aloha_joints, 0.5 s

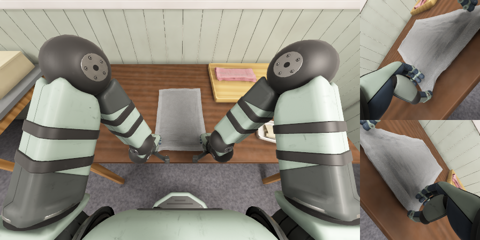R joints 126 1 30 139 37 44 20, 383 -111 34, 0 0 -100, 99 13 0, 32, tips 13 17 104, 18 61 105, 3 62 105, -10 61 102. L joints 129 -7 27 140 31 43 26, 377 105 35, -1 -1 -100, -99 11 1, 32, tips 13 -17 104, 18 -62 105, 3 -61 105, -10 -62 102. Torso joints 701. Base. Head 0 55. Camera 126 0 623, 57 0 -82, 0 -100 0
[2.252, -0.131, 0.465, 2.436, 0.546, 0.749, 0.459, 0.40, 0.013, -0.017, 0.104, 0.018, -0.062, 0.105, 0.003, -0.061, 0.105, -0.010, -0.062, 0.102, 2.192, 0.022, 0.521, 2.426, 0.637, 0.768, 0.341, 0.40, 0.013, 0.017, 0.104, 0.018, 0.061, 0.105, 0.003, 0.062, 0.105, -0.010, 0.061, 0.102, 0.701, 0.000, 0.000, 0.000, 0.001, 0.961]

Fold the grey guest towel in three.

[2.191, -0.168, 0.445, 2.411, 0.566, 0.793, 0.503, 0.40, 0.013, -0.017, 0.104, 0.018, -0.062, 0.105, 0.003, -0.062, 0.105, -0.011, -0.062, 0.103, 2.127, -0.028, 0.511, 2.394, 0.659, 0.812, 0.397, 0.39, 0.013, 0.016, 0.105, 0.018, 0.061, 0.105, 0.004, 0.062, 0.105, -0.011, 0.061, 0.103, 0.701, 0.000, 0.000, 0.000, 0.000, 0.961]
